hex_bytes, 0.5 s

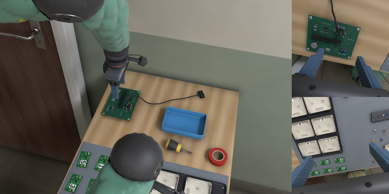R -10 680 272, 0 100 0, -23 0 -97, 110. L -87 839 768, -1 100 0, -25 0 -97, 64. Camera 957, 1 76 65, 100 -1 0

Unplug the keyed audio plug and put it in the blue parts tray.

7FC7FD7FD8008007FF0008B378A9177FE8098196C2
